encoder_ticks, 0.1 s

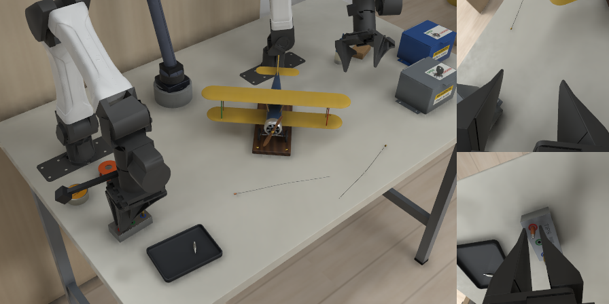R joints -2 3 121 56 90 -86, 328 -350 837, 0 1 -100, -99 10 0, 17. L joints -50 -7 133 51 43 58, 307 360 909, 58 -45 -68, -81 -41 -42, 75. Camera 1027 -638 1665, -58 47 -66, 63 78 0
2031,2084,3424,2682,3068,1074,17,1480,1968,3562,2634,2533,2713,75

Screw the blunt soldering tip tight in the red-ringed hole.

2031,2046,3461,2682,3068,866,17,1480,1968,3562,2634,2533,2713,75
